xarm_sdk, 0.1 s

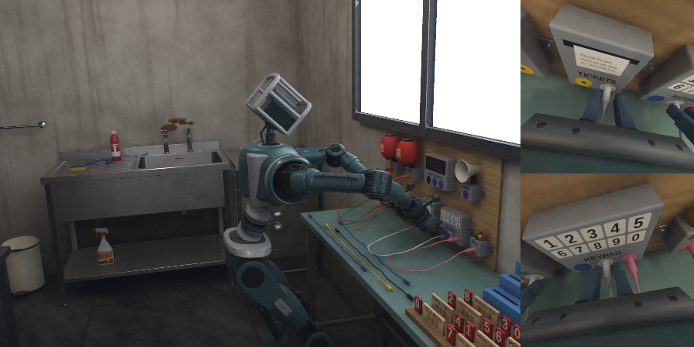R 623 -270 79, 76 -1 -65, 0 -100 1, 24. L 621 -127 79, 76 -3 -65, -1 -100 4, 24. Base. Camera -368 -1802 717, 19 96 -22, 98 -20 -4
right.set_servo_cartesian([622.8, -270.1, 78.8, 178.8, -49.7, 0.7])
right.set_gripper_position(182)
left.set_servo_cartesian([621.2, -126.9, 78.6, 176.5, -49.2, 2.1])
left.set_gripper_position(187)
base.move(0.0, 0.0, 0.0)

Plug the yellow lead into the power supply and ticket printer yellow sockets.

right.set_servo_cartesian([606.8, -271.1, 91.8, 178.8, -49.7, 0.7])
left.set_servo_cartesian([604.2, -124.9, 91.6, 176.4, -49.3, 2.1])
base.move(0.1, 0.0, 0.0)
